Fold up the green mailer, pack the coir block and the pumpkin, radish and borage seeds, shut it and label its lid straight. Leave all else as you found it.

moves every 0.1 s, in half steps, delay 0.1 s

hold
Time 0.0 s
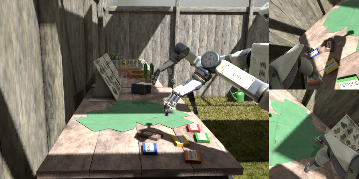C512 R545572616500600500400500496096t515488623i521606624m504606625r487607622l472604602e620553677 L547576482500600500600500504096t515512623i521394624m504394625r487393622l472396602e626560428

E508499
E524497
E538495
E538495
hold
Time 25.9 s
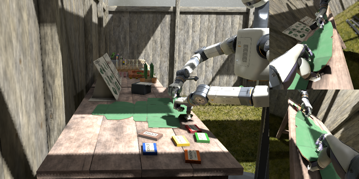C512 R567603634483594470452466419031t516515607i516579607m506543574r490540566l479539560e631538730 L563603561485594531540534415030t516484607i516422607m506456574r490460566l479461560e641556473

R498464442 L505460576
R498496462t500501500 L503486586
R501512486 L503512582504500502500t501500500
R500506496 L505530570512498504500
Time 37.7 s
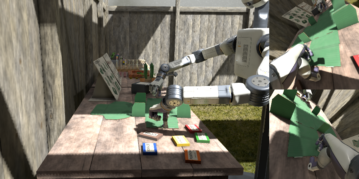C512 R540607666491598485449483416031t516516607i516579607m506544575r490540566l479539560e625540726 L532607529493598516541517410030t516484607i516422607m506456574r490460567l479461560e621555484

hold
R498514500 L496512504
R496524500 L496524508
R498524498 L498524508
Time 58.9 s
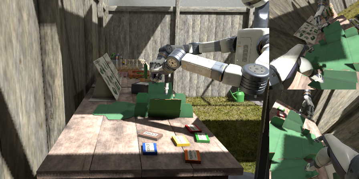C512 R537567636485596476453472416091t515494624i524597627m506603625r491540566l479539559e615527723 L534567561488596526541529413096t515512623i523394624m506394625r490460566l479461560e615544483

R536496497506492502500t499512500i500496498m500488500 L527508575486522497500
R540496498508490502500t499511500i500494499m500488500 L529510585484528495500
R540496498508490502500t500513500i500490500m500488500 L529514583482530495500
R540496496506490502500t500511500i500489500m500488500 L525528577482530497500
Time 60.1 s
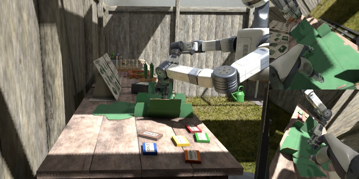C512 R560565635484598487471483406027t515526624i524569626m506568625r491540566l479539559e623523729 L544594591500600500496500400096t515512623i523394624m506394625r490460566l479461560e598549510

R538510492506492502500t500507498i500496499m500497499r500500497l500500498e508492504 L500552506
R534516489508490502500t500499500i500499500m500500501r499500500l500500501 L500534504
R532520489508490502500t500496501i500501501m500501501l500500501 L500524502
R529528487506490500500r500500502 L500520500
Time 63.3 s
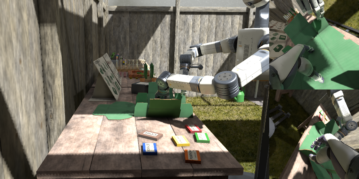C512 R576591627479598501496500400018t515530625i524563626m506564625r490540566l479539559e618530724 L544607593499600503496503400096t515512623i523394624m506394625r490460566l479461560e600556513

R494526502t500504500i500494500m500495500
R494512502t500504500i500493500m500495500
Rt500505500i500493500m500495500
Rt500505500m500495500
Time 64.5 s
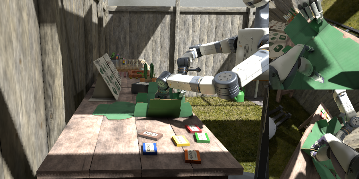C512 R574594627483599501496500400000t516540624i524552626m507552625r490540562l479539556e616531723 L544607593499600503496503400096t515512623i523394624m506394625r490460566l479461560e600556513

R438486506501500486500i493481491r500500497l500500498
R436494505501500486500
R436502505500500488500m496487493r500501497l500501498
R436510507500500488500
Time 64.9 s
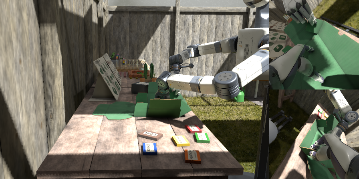C512 R566591627494600500496500400000t518539624i526551626m509552624r491540559l479540553e611531719 L544607593499600503496503400096t515512623i523394624m506393625r490460566l479461560e600556513

R436518507500500488500 Lt500498500
R438526508501500486500i492482492r499501499l500501499
R442534508500500488500e469512465 Lt501498500
R450536508500500490500e475510469 Lt501498501
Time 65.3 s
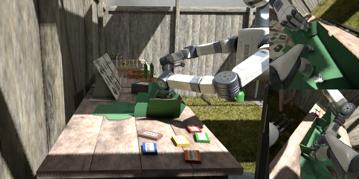C512 R556592628504600500496500400000t518539624i526551626m509552625r490541557l479541552e605533712 L544607593499600503496503400096t515512623i523394624m506393625r490460566l479461560e600556513

R462534508500500492500t500527487i493485493m496488492r500501499
R490516508500500500500t500512496i497494498m498496498 Lm498494501
R520494505502500512500t500499500i500501500m500501500r500499500
R546480504501500520500t500497500i500503501m501503500r500499501 L500534500
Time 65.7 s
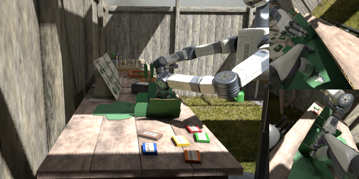C512 R550595628510600499496500400000t518539624i527551626m509551625r490542556l478542551e601534708 L544607593499600503496503400096t515512623i523394624m506394625r490460566l479461560e600556513

R556474500501500520500t500496500i501507502m501505500
R538448502501500516500t499487499i500520500m500515500r500499502l501498502
R506418500502500512500t498486499i498515499r500499506l501497503e511456520
R456426502500500508500t498492499i498508497m498509500r500500504l500498505 Lm497493500
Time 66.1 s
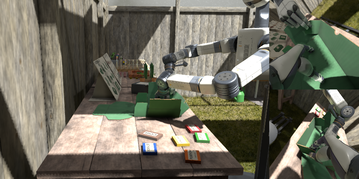C512 R560587628497600500495500400011t518533625i527559628m509558625r490541557l478541552e608530716 L544607593499600504496504400096t515512623i523394624m507394626r490460566l479461560e600556513

R412458504500500506500t498500500i498501498m498503500r500500503
R384488507500498506500r500500502l500500503
R378502507500498508500i499500500m499500500r500500502 Lm498493499
R378508505500500508500r500500502l501500502e452506442
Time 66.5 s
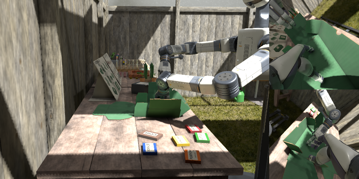C512 R546576629491600501496500400026t515526624i524567625m507567625r490540562l478539557e603526712 L544607593499600504496504400096t515512623i523394624m506394626r490460566l479461560e600556513

R378510505502502508500r500500502e453504436
R376512505502500510500r500500502l500500502e451502428 Lm498496500
R382518505502500510500r500500502e453508422 Lm499499501
R408530504500500510500e468512439
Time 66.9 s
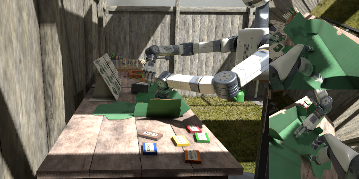C512 R525577630486599501496500400026t515527624i524567625m507567625r490540564l479539558e593527699 L544607593499600503496503400096t515513623i523394624m506389624r490460566l479461560e600556514

R444544504500500508500 Lm499501502
R474540503502500506500 Lm499502502
Lt499496501m499503502
hold
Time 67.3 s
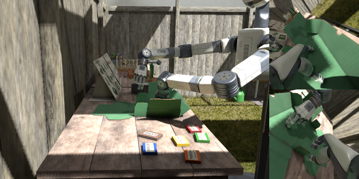C512 R510583630480598501496500400025t515527624i524567625m507567625r490540566l478539560e589530690 L544607593499600503496502400096t516513623i523394624m506389624r490460566l479461560e600556514

Lm499504502
Lm499505503
R494506502
Lt499494502m500506503
Lm500507503
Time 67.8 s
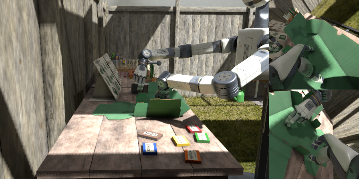C512 R510583630479598502496501400025t515527624i524567625m507567625r490540566l478539560e589530690 L544607593499600503496503400096t515514622i523394624m506390625r490460566l479461560e600556514

hold
Lm500508503
R494524500 Lt499493502m500509503
R494548500t500503500i500498500m500497500
R494564500t500504500i500496500m500496500 Lm500510503
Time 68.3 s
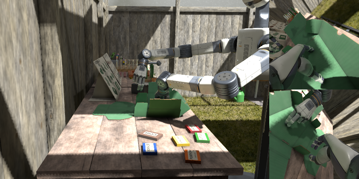C512 R510584630479598501496501400025t515527624i524567625m507567625r490540566l478539560e589531690 L544607594499600503496503400096t515514623i523394624m506390625r490460566l479461560e600556514

R494560502t500504500m500496500
R494544500t500504500i500496500m500495500 Lt499492502m500511502
R496526500t500504500i500496500m500495500
Rt500504500i500496500m500495500 Lm500512503
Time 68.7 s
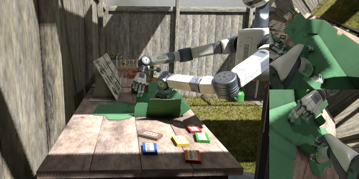C512 R509595630479598501496501400017t515531624i524563625m507562625r490540566l478539560e589537687 L544607594499600503496503400096t515514622i523394624m506391625r490460566l479461560e600556514

R496508502t500504500i500496500m500495500 Lt499491503m500513503
R494504502t500504500i500496500m500495500 Lt499490503
Rt500504500i500496500m500495500 Lm500514503
R496504502t500504500i500496500m500495500 Lt499489503
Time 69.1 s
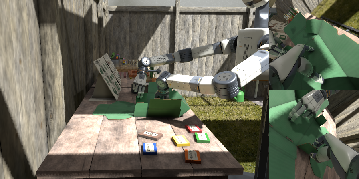C512 R509596630479598501496501400006t515536624i524558625m507556625r490540566l478539560e589537687 L544607594499600503496503400096t515514622i523394624m506391624r490460566l479461560e600556514

Rt499504500i500495500m500496500 Lm500515503
R502498502500500502500t500499500i500495500m499500500
R512492500500500504500t500504499i499499500m499497499 Lt499489503m500516503
R524486499500500506500t502517493i498495497m499491495r500500498l501501498 Lt499488503m500516504
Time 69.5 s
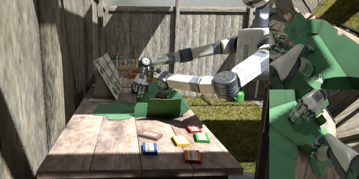C512 R510596630478598501496501400001t515537625i524553626m507553626r490540566l478539560e589537688 L544607594499600503496503400096t515514622i523394624m506391624r490460566l479461560e600556514

R536484499500500506500t504529487i497490494m499486492r500500497e522484551 Lt498488503m500517504
R542486498500500506500t505532484i497487493m499484491l501501497
R546490498500500508500r500500497 Lt498487503m499518503
R550496498500500508500i497488495r500500497l500500498
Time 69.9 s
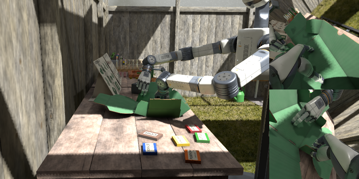C512 R516592630473596502496501400000t514539624i523552624m506552625r490540563l479540557e594535697 L544607594499600503496503400096t516514622i523394624m507391625r490460566l479461560e600556514

R552504498500500506500r500500497l500500498 Lm499519503
R552512498500500504500m500486492r500500497l500500498
R552518498500500504500 Lt498488503m500520503
R550526500500500504500t508532484r500501497l500501498
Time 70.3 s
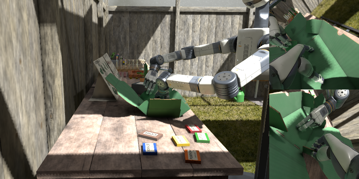C512 R525591630466594501496500400000t513539624i523551624m505551624r490540560l479540555e599534706 L544607594499600503496503400096t515514622i523394624m506391625r490460566l479461560e600556514

R548534500502500504500e523498527 Lt498489503m500521503
R540536500502500502500 Lt497490502
R530536501502500502500m500487494r499501498l500501498 Lt497490502
R518530501 L500518492t497491502m500521503
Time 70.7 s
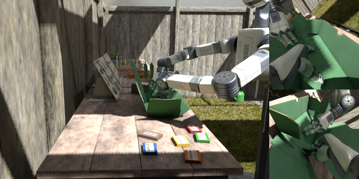C512 R534594629460592502496500400000t513539624i523551624m505551624r490541557l478541553e604533712 L544607594499600504496504400096t515514622i523394624m506392625r490460566l479461560e600556514

R512526502 L500498492m500522503e492484498
L500470494496498500500t499493501m500521502e493476486
L498442494502496502500t501500500
L500418498512490508500t502505499m500491499
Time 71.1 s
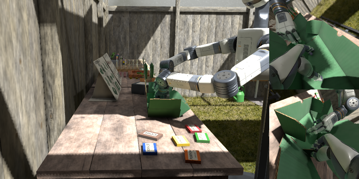C512 R536596629459591502496500400000t512539624i522551624m504551623r490542556l478542551e606534713 L544606593499600502496502400092t512507624i523394624m506406628r490460566l479461560e599554512

L500414498520484513500t502506499m500483498
L502418496525482515500m500483498
L504420490527482515500
Rt510533483m501488495r500501500 L513434473529482515500
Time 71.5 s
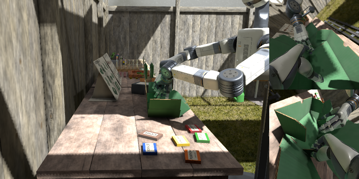C512 R536596629459591502496500400000t512539624i522551624m504551623r490542556l478542551e606534713 L544590593492599512504512401096t514511623i523394624m506400626r490460566l479461560e602551503

L522454453529482515500
L531482433527482513500e583514415
L535504425527482515500e599516416
L535520427527482515500
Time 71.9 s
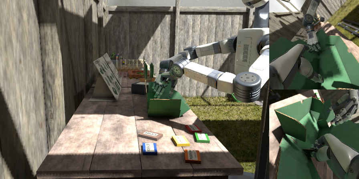C512 R536596629459591502496500400000t513539624i523551624m504551624r490543556l478542551e606534713 L548577585477592531515535407096t515512623i523394624m506394625r490460566l479461560e615553488

L533524433527482515500
R502514504 L526520447527482515500
L520514463527482515500
L511510478520488511500
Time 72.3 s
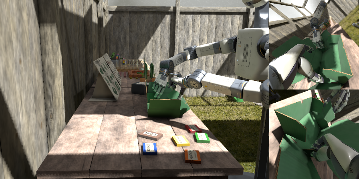C512 R536596629459591502496500400000t513539624i523551624m504551624r490543556l478542551e606534713 L554579573464583543521552417096t515512623i523394624m506394625r490460566l479461560e636557476

L502506490508494504500
hold
hold
hold
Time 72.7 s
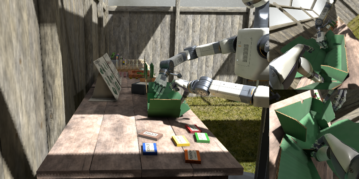C512 R537597629459591502496500400000t513539624i523551624m504551624r490543556l478542551e606534713 L556580569456575548523562425096t515512623i523394624m506394625r490460566l479461560e643560474

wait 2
L498504502
hold
Rt510533483i498488494m501488495
hold
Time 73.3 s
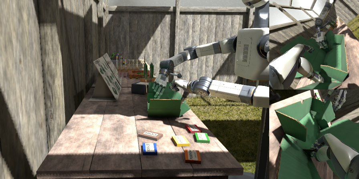C512 R537597629459591502496500400000t513539624i523551624m504551624r490543556l478542551e606534713 L556581569456576548523562425096t515512623i523394624m506394625r490460566l479461560e643560475

hold
hold
hold
Lt504498501i500498499m500499500
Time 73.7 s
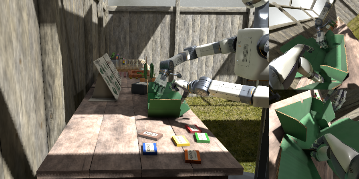C512 R536597629459591502496500400000t515539624i525551624m509551624r490543556l478542551e606534713 L556581569456576548523562425096t515512623i523394624m506394625r490460566l479461560e643560475

Lt530479503i501489495m500492499r500501504l500501501
Lt555449492i502478488m500482496r499495527l500501513
Lt555422471i503469477m499468488r494458552l493482538
Lt522412454i502477482m498463480r489406534l482440539
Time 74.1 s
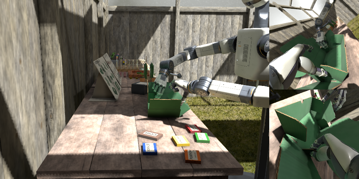C512 R536597629459591502496500400000t515539624i525551624m509551624r490543556l478542551e606534713 L556581569456576548523562425094t545493625i524383619m506386624r491462574l479462563e643560475

Rt509533482m496487494 Lt488430459i501488489r490407507l480420513
Lt477460476i501493493m499487489r499441483l487439491
Lt485484490m500495495r503482488l496475486
Lt492495497i500497496r503491491l501492493
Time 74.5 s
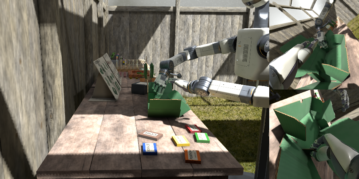C512 R536597629459591502496500400000t515540624i525551624m509551624r490543556l478542551e606534713 L556581569456576548523562425032t563401577i526360601m504349605r480365607l460387595e643560475

Lt497498500l500494494
Lr500495495
hold
L500520500
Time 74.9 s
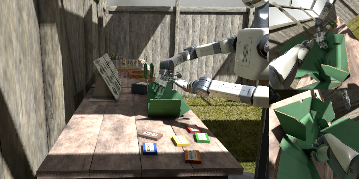C512 R536597629459591502496500400000t515540624i525551624m509551624r490543556l478542551e606534713 L556581569456576548523562425030t556396575i527357597m504346602r483357599l460378587e643560475

L502552502500500502500
Rt510533483 L504580502
L504590504500500504500e527554531
L494580502500500494500e507538528
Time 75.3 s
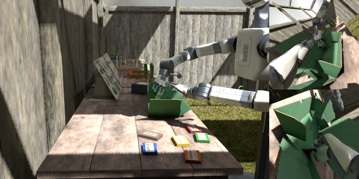C512 R536597629459591502496500400000t515540624i525551624m509552624r490543556l478542551e606534713 L556587569455575548523562425030t556396575i527357597m504346602r483355597l460377585e645566478

L476554499499502480500
L460528494497502470500
L456520494497502464500
L454524494497502464500
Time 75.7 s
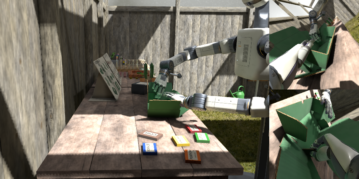C512 R537597629459591502496500400000t516540624i525551624m509551624r490543556l478542551e606534713 L553601569464580549528559424030t556396575i527357597m504346602r483355597l460377585e642570482

L452530494497502466500
L456536496497500472500
L462542502497500478500
Rt510533482m496486493 L474544509499500486500t501501500
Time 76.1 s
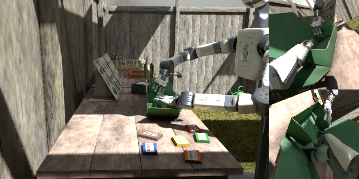C512 R537597629459591502496500400000t516540624i525552624m509552624r490543556l478542551e606534713 L545604568483586548541550424029t555396574i527357597m504346602r483355597l460377585e630567487

L489546514
L502544512
Lt503501501l498503503
Lt504502502
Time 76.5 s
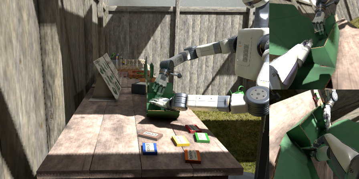C512 R537597629459591502496500400000t516540624i525551624m508552624r490543556l478542551e606534713 L540607571488587548544548424027t551394573i527357597m504346602r483355597l462374582e625568491

L508538496498500498500t505503502l497505505
Lt506504502l497504504
Lt507504502l496505506
Lt508504502l496506506
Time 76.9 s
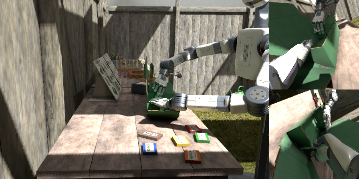C512 R537597629459591502496500400000t516540624i525551624m508552624r490543556l478542551e606534713 L540608571488587548544548424027t550394573i527357597m504346602r483355597l462375582e625568492

Lt510505503l496506507
Rt508523490i497492497m497490496 Lt510505503l496505505
R498510500t502506498i499498499m499498499 Ll496505505
R498508500t500498500i500501500m501501500 Lt507504502
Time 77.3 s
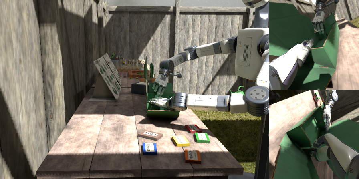C512 R537597629459591502496500400000t516540624i525552625m508552624r490543556l478542551e606534713 L540607571488587548544548424029t555396574i527357597m504346602r483355597l461376583e625568491

R498506500t500497500i501504500m501503500 Ll496505505
R498498500t501494500i501507500m501508500r500500501l500500501 Lt507504501
R502474498t501493500i500508500m501510500r500500503l501498503 Lt507504501l497506507
R506446496t500492500i499508500m499510500r500499503 Lt506504501l499507508
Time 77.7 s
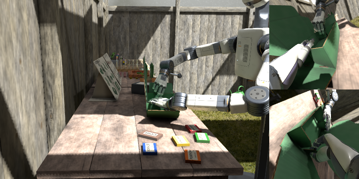C512 R537597630460592502496500400005t515536624i525556625m508556625r490543556l478542551e606534713 L540607571488587547544548424030t556397575i527357597m504346602r483355597l458376583e625568491

R514420497498500498500t499483500i500517501m499517501r500498507l501497504 L512540498t506503501l500506508
R518406505496500494500t499482500i499520501m498518501l500499505
R519408525490498490500r500500504
R518426553487498483500m499507500r500500502l500501503 Lt503502502l500508510
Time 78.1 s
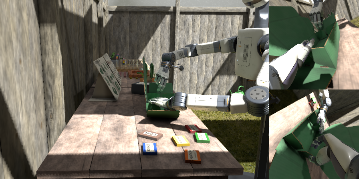C512 R541582629462592501496499400039t515520624i525573626m508574625r490540563l479539556e608529716 L540607571487587548543548424030t558397574i527357597m504346602r483355597l458374582e625568491

R513454583483498481500r500500502 Ll500508509
R510480600483498481500l501500501e562492547 Ll500509509
R508494610483498481500e560496540 Lt502502501
R508496610485498481500e553498532
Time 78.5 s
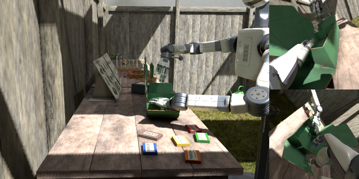C512 R545571644472595490497489401053t515513624i524581626m507581626r490541565l478539559e618526725 L540607571486587548543548424030t557397575i527357597m504346602r483355597l460376584e626568491

R508500608485498481500e547500526 Lt504502501
R508516600485498481500 Lt504502501l499506507
R503548574485498481500 Lt504502501
R500580548485498481500 Ll500506507
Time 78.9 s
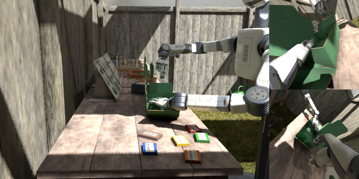C512 R548570663482596480496479402053t515513624i524581626m507581626r490541566l479539559e627526730 L540607571487587548543548424029t556396574i527357597m504346602r483355597l460378585e625568491

R495596522485498481500
R494588506487498483500 Ll500508508
R494570498490500490500
R494550500e488516490
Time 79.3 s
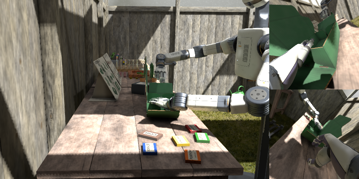C512 R549587672496594468494467406053t515513624i524581626m507581626r490541566l479539559e625533728 L540607571486587548543548424029t556396574i527357597m504346602r483355597l461376584e626568491

R496528500
Ll498506506
hold
hold
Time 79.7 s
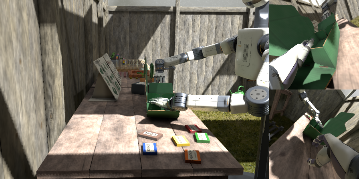C512 R549593672497594466493466406053t515513624i524581626m507581626r490541566l479539559e624535726 L540607571487587548543548424029t556396574i527357597m504346602r483355597l461378585e626568491

hold
Lt504503501
R496502498
R498502496
hold
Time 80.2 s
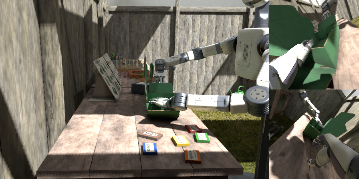C512 R549593672497594466493466406053t515513624i524581626m507581626r490541566l479539559e624535727 L540607571487587548543548424029t554396574i527357597m504346602r483355597l460377585e625568491

Lt507504502
R496502498 Lt508504502
hold
hold
R495504484 Lt502502502l498506507
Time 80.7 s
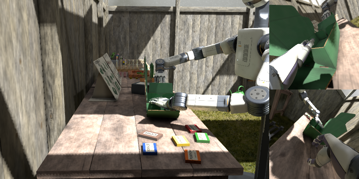C512 R549593672497594466493466406053t515513624i524581626m507581626r490541566l479539559e624535727 L540607571487587548543548424030t558397574i527357597m504346602r483355597l460377585e625568491

R493506466
R494510448 Lt501501501
R492510438498500498500
R493508434494500500500 Ll499509509
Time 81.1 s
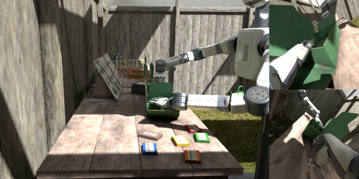C512 R549594664497594466493466406053t515513624i524581626m507581626r490541566l479539559e623536726 L540607571486587548543548424030t556397575i527357597m504346602r483355597l459375583e626568491

R491502430490500500500
R491500434484500501500e485514485
R491498434480500501500 Lt503502501
R490496440476500501500
